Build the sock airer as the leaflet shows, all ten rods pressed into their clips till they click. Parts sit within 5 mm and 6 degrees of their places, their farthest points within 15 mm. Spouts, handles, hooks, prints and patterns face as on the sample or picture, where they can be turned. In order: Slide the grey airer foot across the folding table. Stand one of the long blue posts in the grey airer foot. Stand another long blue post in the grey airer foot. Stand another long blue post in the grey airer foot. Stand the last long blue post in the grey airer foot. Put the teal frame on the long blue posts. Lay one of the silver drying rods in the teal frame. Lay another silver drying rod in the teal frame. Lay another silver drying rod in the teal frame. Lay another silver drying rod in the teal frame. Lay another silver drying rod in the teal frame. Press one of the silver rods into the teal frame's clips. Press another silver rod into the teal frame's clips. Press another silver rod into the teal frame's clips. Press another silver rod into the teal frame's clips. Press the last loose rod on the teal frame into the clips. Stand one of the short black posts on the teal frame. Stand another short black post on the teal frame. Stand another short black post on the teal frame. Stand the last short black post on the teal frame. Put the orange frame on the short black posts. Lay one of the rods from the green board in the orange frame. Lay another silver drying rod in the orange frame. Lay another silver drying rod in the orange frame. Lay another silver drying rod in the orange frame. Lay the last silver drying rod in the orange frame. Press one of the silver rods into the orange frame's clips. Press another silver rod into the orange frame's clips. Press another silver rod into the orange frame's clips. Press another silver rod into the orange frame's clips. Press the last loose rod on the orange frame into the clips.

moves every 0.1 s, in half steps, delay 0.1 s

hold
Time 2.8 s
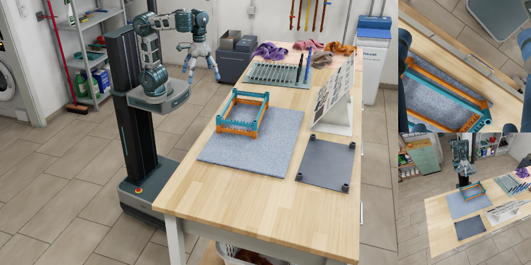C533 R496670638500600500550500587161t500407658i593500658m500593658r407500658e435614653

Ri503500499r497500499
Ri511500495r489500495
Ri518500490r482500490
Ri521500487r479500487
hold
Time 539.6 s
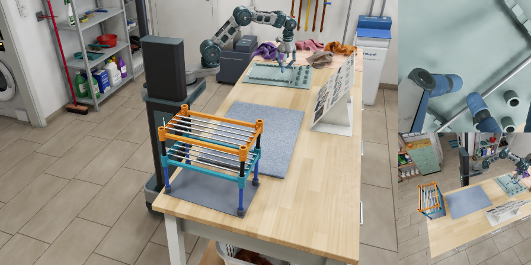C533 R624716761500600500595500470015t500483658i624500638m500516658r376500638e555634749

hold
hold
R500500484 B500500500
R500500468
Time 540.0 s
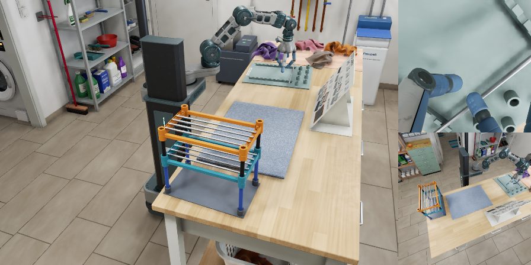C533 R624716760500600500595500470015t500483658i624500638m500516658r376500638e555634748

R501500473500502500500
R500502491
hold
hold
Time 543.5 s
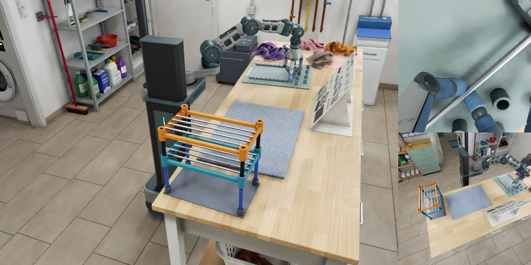C533 R636725758500600500595500469002t500490657i619500642m500510657r381500642e565647748

R489454487500510500500
R477452471500520500500
R463448451500530500500
R450444435500536500500
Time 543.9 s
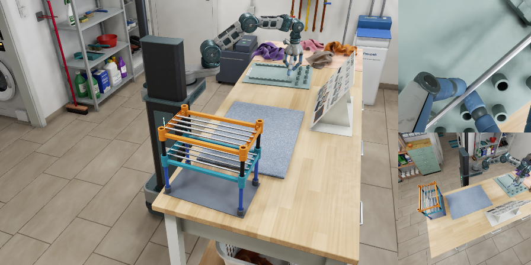C533 R632716754501600500592499460002t500490657i619500642m500510657r381500642e559639745

R445444427501540503500
R443448426501540503500
R444450424499540502500
R442450423499540502500
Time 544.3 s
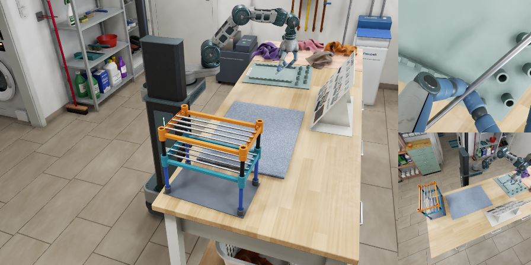C533 R620704740501600500576500436001t500490657i619500642m500510657r381500642e547627739

R442450423499540502500
R443452422499540502500
R442454421499540502500
R442458421499540502500
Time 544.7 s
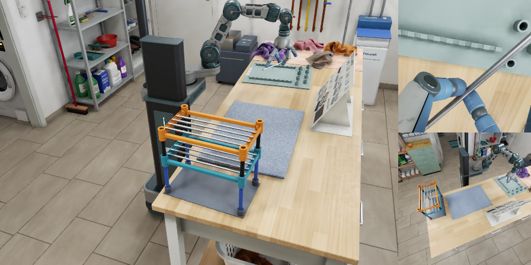C533 R608694724501600500554500416001t500490657i619500642m500510657r381500642e535620734

R443460419500540500500
R444458420502538501500e457484471
R444456420501538503500
R447454419499540502500
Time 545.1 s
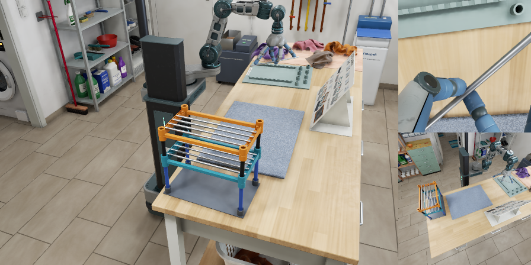C533 R595685707501600501528500404001t500490657i619500642m500510657r381500642e525617729

R451450424499540502500
R455444426499538502500
R460444429499536502500e489498471
R464442434500536500500e492500466
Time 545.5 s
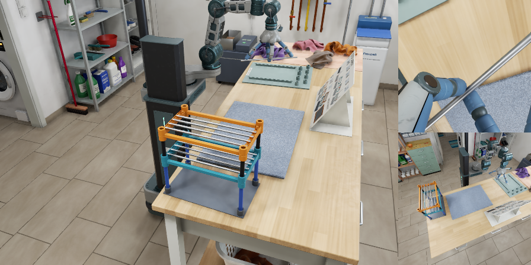C533 R585674691500600500500500400001t500490657i619500642m500510657r381500642e521616725

R466436435500538500500e497500464
R467432433502538501500
R468430431499538502500
R471436438499536502500
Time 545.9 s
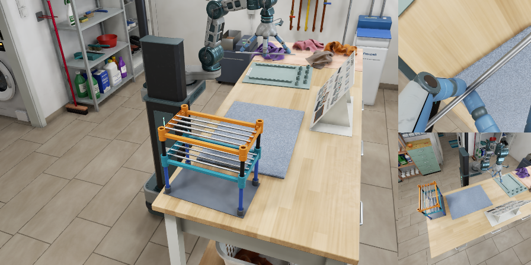C533 R577660678501600501473501404001t500490657i619500642m500510657r381500642e521616717

R476458449500530500500
R485480466500520500500
R494494483
hold
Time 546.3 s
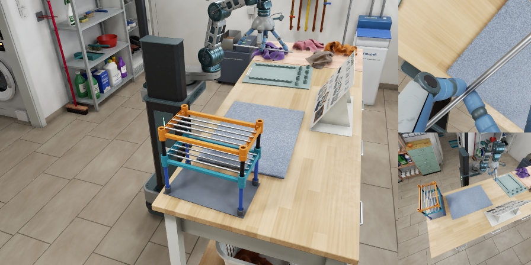C533 R572652668500600500455500411001t500490657i619500642m500510657r381500642e522617711

R500500500500500500500
hold
hold
hold
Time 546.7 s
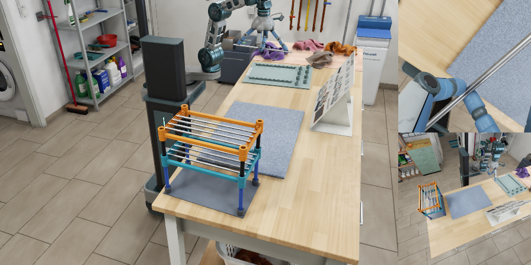C533 R572652668500600500455500411001t500490657i619500642m500510657r381500642e522617711

B498500500
R500500500 B493500500
B485500501
B478500501
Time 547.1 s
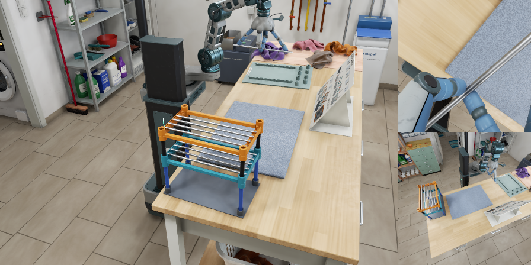C533 R571653666500600500455500411001t500490657i619500642m500510657r381500642e521617708

B472500501
B465500502
B459500502
B454500502
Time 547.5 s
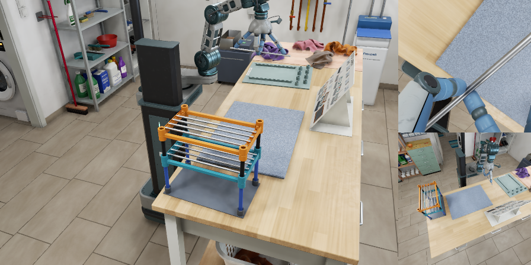C533 R566653652500600500455500411001t500490657i619500642m500510657r381500642e516617695

Rt500513492i493500505m500476484r507500505 B449500503
B444500503
B439500503
B436500503
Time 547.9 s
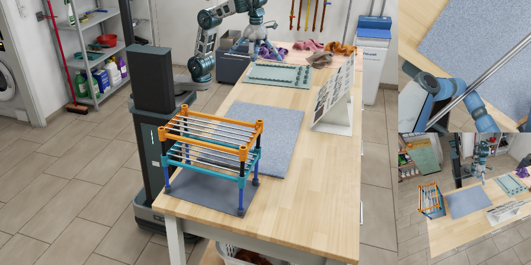C533 R557653630500600500456500410002t500490657i618500643m500510657r382500642e507617673

B433500503
B431500503
B429500503
B428499504
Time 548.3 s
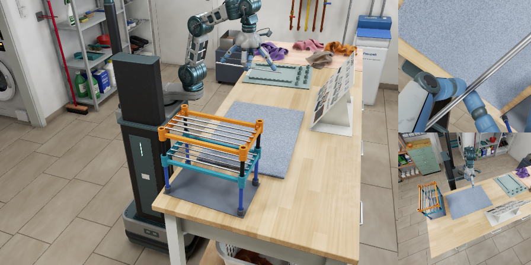C533 R546653603500600500456500410002t500490657i618500643m500510657r382500642e495617645

B428499504
B429500502
B430500500
B431500502
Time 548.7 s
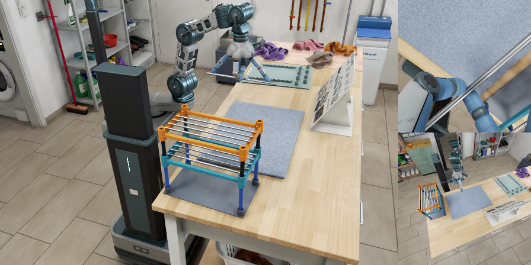C533 R536653575500600500457500410002t500490657i618500643m500510657r382500642e484617616

B433500503
B437500503
B441500503
B445500503
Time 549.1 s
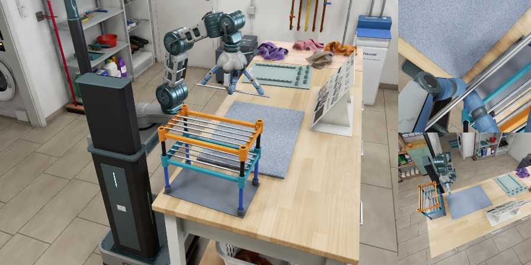C533 R526653549500600500458500409002t500490657i618500643m500510657r382500642e475617591

B450500503
B455499503
B460500502
B467500500
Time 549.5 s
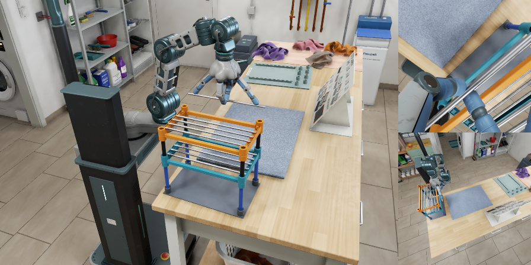C533 R520653531500600500459500409002t500490657i618500643m500510657r382500642e468617572

B473500499
B480500501
B487500501
B494500500
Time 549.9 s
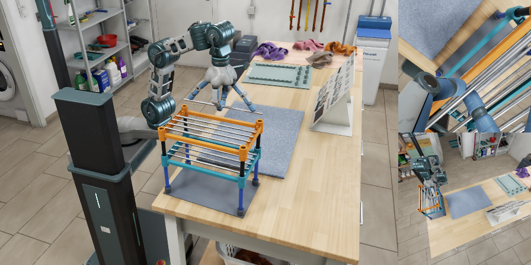C533 R516653522500600500459501409002t500490657i618500643m500510657r382500642e465617563

hold
hold
hold
hold
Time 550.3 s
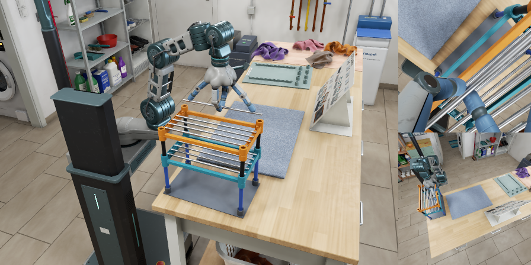C533 R516653522500600500459500409002t500490657i618500643m500510657r382500642e464617563

R493504484
R487508467
R486516464
R489520475
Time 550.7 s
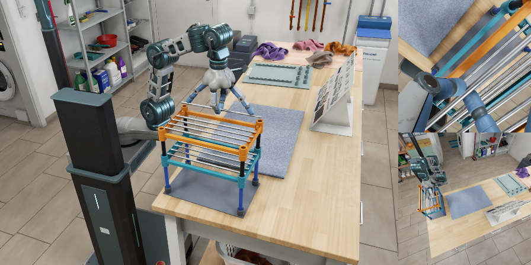C533 R514654517500600500459500409002t500490657i618500643m500510657r382500642e464617561

R494514490
hold
hold
hold
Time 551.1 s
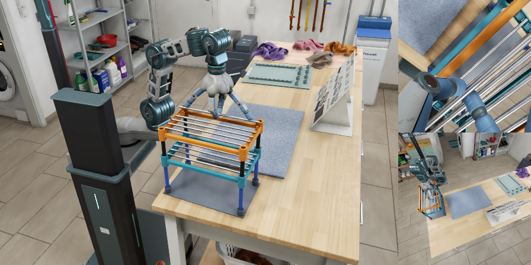C533 R513656516500600500459500409002t500490657i618500643m500510657r382500642e463617561

hold
R501510503500502500500
R500520504
R499518502
R500512500
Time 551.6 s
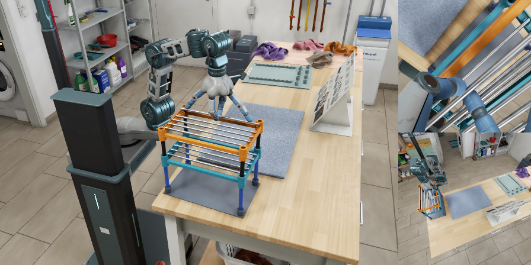C533 R513659516500600500458500409002t500490657i618500643m500510657r382500642e463616562

hold
R500502500
R499500502
Rt500513493m500475483
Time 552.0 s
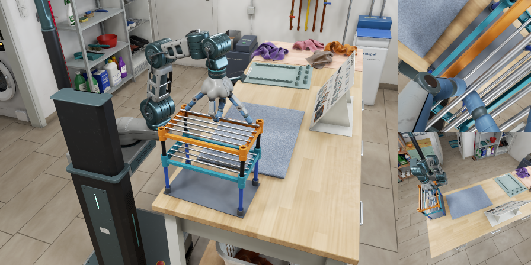C533 R513660516500600500458500409002t500490657i618500643m500510657r382500642e462616563

hold
R500502500t500507497i497500503m500487493r503500503
R498506499t500500499i501500500m500501500r499500500
R498506499t500498500i499500500m500502500r501500500
Rt500496499i497500502m500504499r499500499
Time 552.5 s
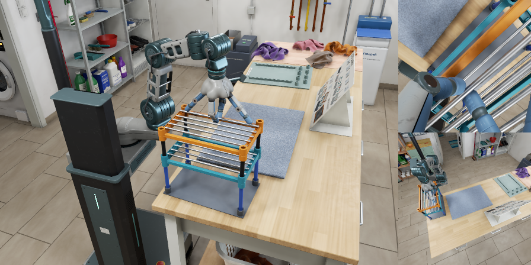C533 R513661516500600500458500409006t500488657i619500643m500512658r381500643e462616563

R500496500t500493500i499500500m500507499
R500488500t500493500i504500496r497500497
R500480500t500496501i506500495r496500497
R500472500i504500497m500502501
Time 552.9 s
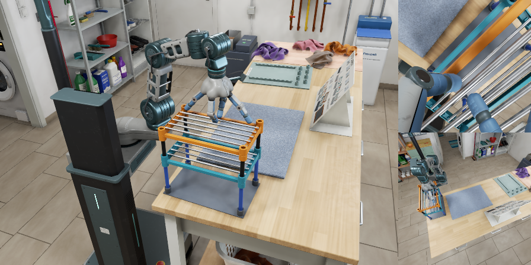C533 R513659516500600500458500409019t500481657i620500641m500519657r379500640e463616562

R500474500
R500486500i502500498r499500499
hold
hold
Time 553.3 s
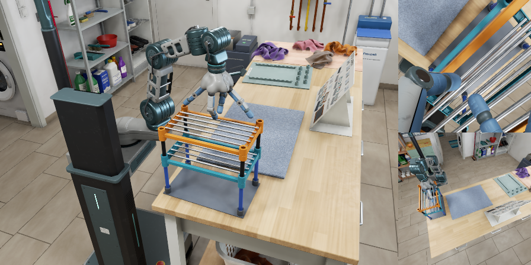C533 R513655516500600500458500409020t500481658i623500638m500520658r376500638e463617561

hold
Rt500505500m500494500
hold
Rt500505500m500494500
Rt500505500m500494500
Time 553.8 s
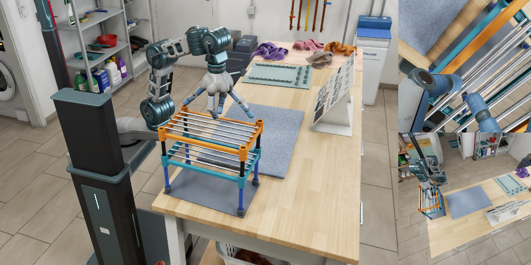C533 R513655516500600500458500409011t500485658i624500638m500515658r376500638e463617561

Rt500505500m500494500
Rt500505500m500494500
Rt500506500m500495500
R500510500t500504498m500493497
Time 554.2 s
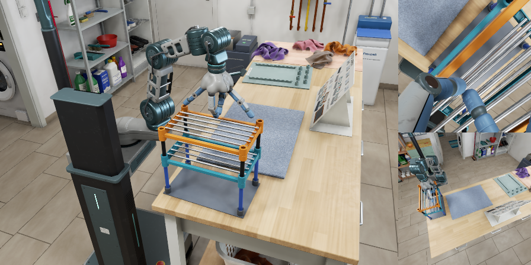C533 R513655516500600500458500409000t500491658i624500638m500509658r376500638e463617561

R500520500t500513492i498500502m500479487r502500502
R500524500t500508495i493500506m500486492r507500506
R501524498t500504499m500494497r507500506
R503522499t500503499i493500505m500495497r507500506
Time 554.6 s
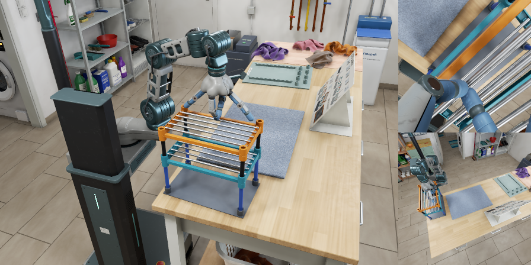C533 R513659516500600500458500409000t500494656i620500641m500505657r380500642e463616562

R503526499t500504498i496500503m500493496
R503532499i498500502r501500500
R504536498r497500497
hold
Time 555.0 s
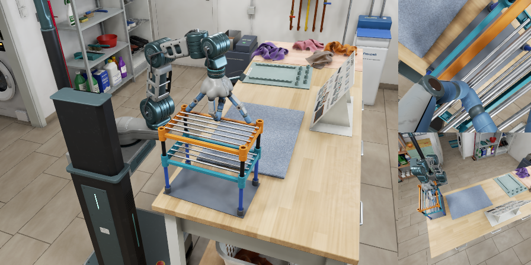C533 R513660516502600499458500409000t500495656i615500645m500505656r384500645e462616563

Ri501500500r497500497
hold
hold
R501522498i502500498r499500499
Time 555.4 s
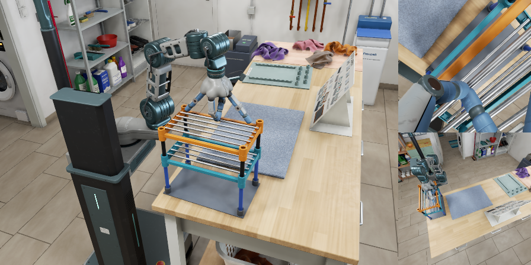C533 R513660516502600499458500409000t500495655i617500645m500505656r381500643e462616563

R499512497i504500497
R498510496
R495506497
R497492498
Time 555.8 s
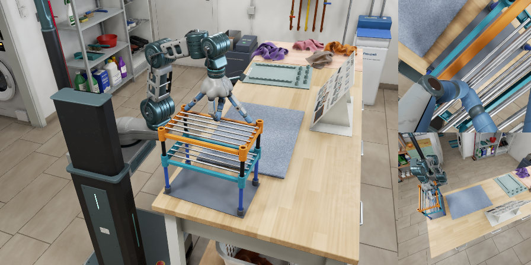C533 R513660516501600500458500409000t500494656i620500642m500505656r380500642e462617563

R496478495
R491478479
R485490462t500506497m500490495
R489506464t500507496i499500500m500489494
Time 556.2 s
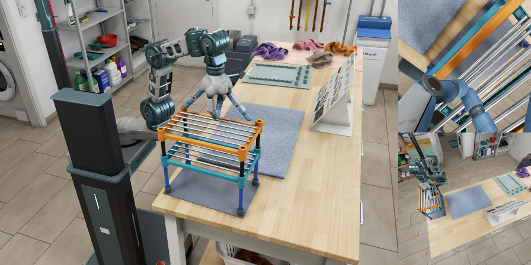C533 R511656513500600500458500409000t500493657i620500642m500506657r380500642e463617559

R491514479t500508496i499500501m500487493r501500500
R497520494t500509495i498500502m500486492r501500501
R499524497t500510495i495500504m500485491r502500502
R501524498t500508496i495500504m500488493r507500505
